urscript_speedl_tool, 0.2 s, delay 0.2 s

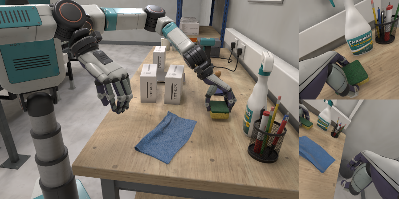R -88 239 491, 0 100 0, 89 0 -46, 42, tips 15 19 122, 21 76 123, 4 76 123, -12 76 119, -28 78 107. L 271 385 744, -3 97 -26, -99 1 13, 61, tips 15 -9 122, 21 -82 123, 4 -87 123, -13 -82 120, -28 -82 106. Camera 1319, 0 42 91, 100 0 0

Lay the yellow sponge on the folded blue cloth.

speedl(in_tool([-0.008, 0.002, 0.000, 0.00, 0.00, 0.00]), a=5) # right
rq_move(141) # right
set_thumb([0.000, 0.000, 0.000]) # right
set_index([0.000, 0.000, 0.000]) # right
set_middle([0.000, 0.000, 0.000]) # right
set_ring([0.000, 0.000, 0.000]) # right
set_little([0.000, 0.000, 0.000]) # right
speedl(in_tool([0.008, 0.000, -0.025, 0.00, 0.00, 0.00]), a=5) # left
rq_move(146) # left
set_thumb([0.001, -0.005, 0.000]) # left
set_index([0.000, 0.008, 0.000]) # left
set_middle([0.000, 0.013, 0.000]) # left
set_ring([0.005, 0.004, 0.000]) # left
set_little([0.004, 0.007, 0.003]) # left
